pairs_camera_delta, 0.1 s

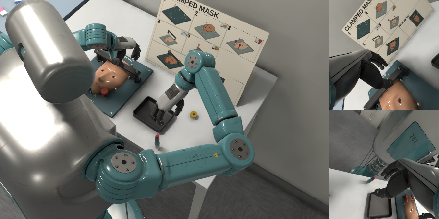R 13 23 1162, -2 53 85, -88 40 -27, 43, tips 15 18 124, 24 76 126, 6 76 125. L -136 -183 1350, -1 53 85, -70 60 -39, 43, tips 15 -18 124, 24 -76 125, 7 -76 125. Base. Camera 1154, 2 -54 -84

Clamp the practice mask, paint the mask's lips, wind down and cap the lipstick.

R: position x=+46 y=+21 z=-2 rotation rx=-0.1 ry=-0.2 rz=-0.4 grip=-1 thumb thumb_x=+0 thumb_y=+0 thumb_z=+0 index index_x=+0 index_y=+0 index_z=+0 middle middle_x=+0 middle_y=+0 middle_z=+0 | L: position x=+45 y=+27 z=-18 rotation rx=-0.1 ry=+4.5 rz=+7.0 grip=+1 thumb thumb_x=+0 thumb_y=+0 thumb_z=+0 index index_x=+0 index_y=+0 index_z=+0 middle middle_x=+0 middle_y=+0 middle_z=+0 | base forward=+0 left=+0 turn_left=+0.0
